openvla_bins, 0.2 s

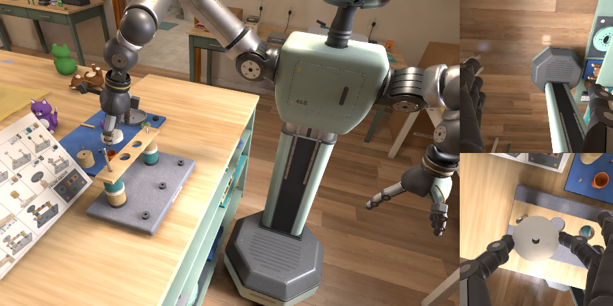R -331 -56 799, -32 75 58, -5 -63 78, 50, tips 0 -36 145, 23 78 145, 0 32 146, -23 78 145. L 420 147 687, -7 77 63, -94 -25 22, 126, tips 0 76 145, 23 -74 147, 0 -74 147, -23 -74 147. Base. Camera 1611, 7 -77 -63

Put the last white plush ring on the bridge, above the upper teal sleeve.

119 139 120 126 127 129 71 128 128 128 128 128 128 128 128 128 128 128 128 128 128 128 128 128 128 255 128 128 128 128 128 128 128 128 128 128 128 128 128 128 128
